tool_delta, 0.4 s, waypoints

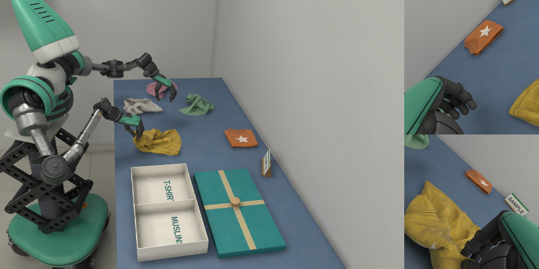R -245 884 1414, 19 98 8, 91 -21 35, 0, tips 15 38 124, 22 53 126, 4 52 127, -13 47 122, -28 49 110. L -137 816 1663, -1 100 0, -100 -1 -6, 47, tips 15 -15 124, 21 -78 125, 4 -78 126, -13 -78 122, -27 -80 109. Base. Camera 990, 4 52 85, 100 -7 0

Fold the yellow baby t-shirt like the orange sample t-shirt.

R493466544518497516500t506539477i496474487m501484491r500501500 L500500500500500500499t500500500i500499500m500500500r500500500l500500500 B500500500
